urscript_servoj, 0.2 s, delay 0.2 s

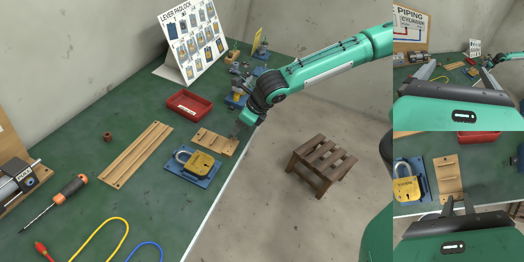R joints 48 109 -72 129 69 -51 -131, 375 -539 74, 32 -10 -94, -27 -96 1, 25. L joints 26 16 -7 133 -109 69 -6, 506 68 316, 42 -90 -7, -89 -43 15, 110. Torso joints 592. Base. Camera 410 115 675, 10 -71 -70, -98 -21 7
servoj([0.8353, 1.8970, -1.2562, 2.2602, 1.2001, -0.8860, -2.2891]) # right
rq_move(197) # right
servoj([0.4485, 0.2827, -0.1289, 2.3146, -1.9007, 1.2088, -0.1036]) # left
rq_move(0) # left
set_torso([0.592])
set_base([0.000, 0.000, 0.0000])

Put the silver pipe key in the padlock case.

servoj([0.9098, 1.8422, -1.1217, 2.3168, 1.2833, -1.0898, -2.2480]) # right
rq_move(255) # right
servoj([0.4474, 0.2821, -0.1302, 2.3125, -1.9014, 1.2078, -0.1060]) # left
set_base([0.000, 0.000, 0.0003])
